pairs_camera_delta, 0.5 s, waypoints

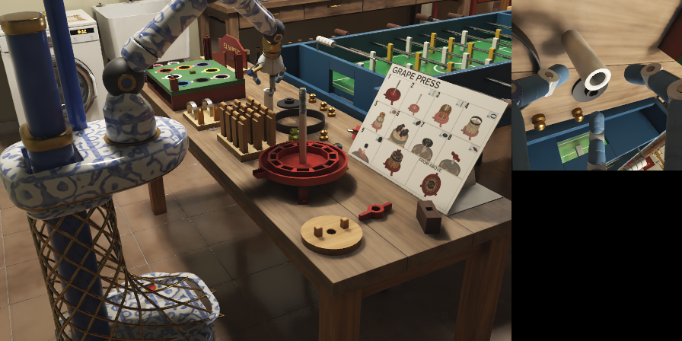R 48 -308 1922, -4 55 83, -14 -83 54, 63, tips 0 -40 147, 34 20 147, -34 20 147. Base. Camera 707, -4 -89 -45

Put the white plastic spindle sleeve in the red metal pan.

position x=+1 y=+35 z=+18 rotation rx=+0.0 ry=+0.0 rz=-0.1 grip=+1 thumb thumb_x=+0 thumb_y=+0 thumb_z=+0 index index_x=+0 index_y=+0 index_z=+0 middle middle_x=+0 middle_y=+0 middle_z=+0
